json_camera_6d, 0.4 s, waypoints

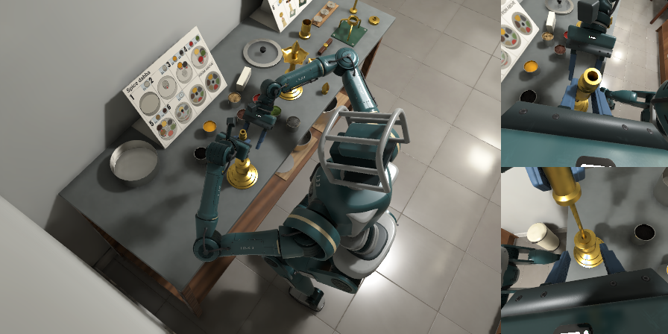R -1 -91 1463, -35 89 27, -89 -41 21, 56. L -26 -91 1356, 33 -25 91, 88 42 -21, 25. Base. Camera 2201, 2 -48 -88
{"right": {"position": [-0.001, -0.091, 1.463], "rotation": [-0.302, 0.169, -0.938, -0.885, -0.415, 0.211], "gripper": 0.056}, "left": {"position": [-0.026, -0.091, 1.356], "rotation": [0.333, -0.872, -0.358, 0.883, 0.422, -0.206], "gripper": 0.025}, "base": [0.000, 0.000, 0.000]}

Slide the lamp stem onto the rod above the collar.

{"right": {"position": [-0.001, -0.091, 1.463], "rotation": [-0.302, 0.169, -0.938, -0.885, -0.415, 0.210], "gripper": 0.056}, "left": {"position": [-0.028, -0.066, 1.403], "rotation": [0.333, -0.872, -0.360, 0.883, 0.422, -0.205], "gripper": 0.012}, "base": [0.000, 0.000, 0.000]}
